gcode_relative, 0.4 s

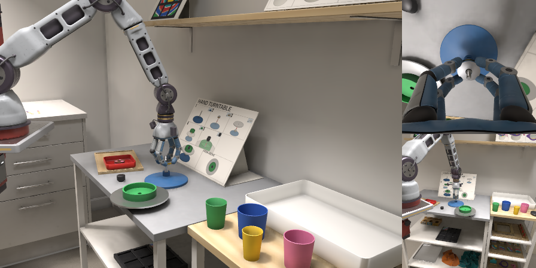R 723 111 83, 0 0 -100, 75 67 0, 22, tips 19 -19 145, 18 19 145, -18 19 145, -18 -19 145. Base. Camera 779 -1285 523, 5 97 -24, 100 -5 1

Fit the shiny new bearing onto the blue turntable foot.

G91 G1 X-0.3 Y-0.2 Z-22.9 A0.0 B0.0 C0.0 S6.8
M100 (index) 0.0 -1.0 0.0
